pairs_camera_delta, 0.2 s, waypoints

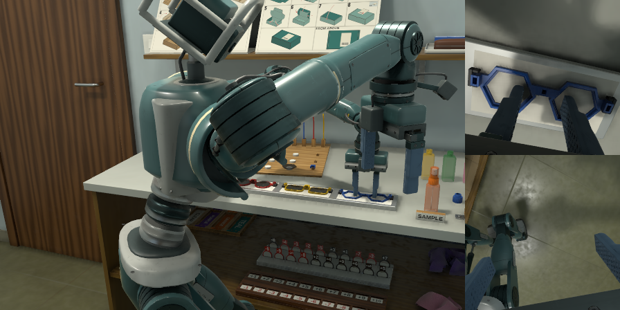R 254 29 768, 5 95 31, 27 29 -92, 110. L 379 106 1342, 5 95 31, 92 8 -39, 42. Base. Camera 1365, -5 -95 -31

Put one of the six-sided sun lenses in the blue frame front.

R: position x=+0 y=+0 z=+1 rotation rx=+0.0 ry=-0.3 rz=-0.1 | L: position x=-21 y=-37 z=+19 rotation rx=+0.4 ry=+7.5 rz=+2.3 | base forward=+0 left=+0 turn_left=+0.0
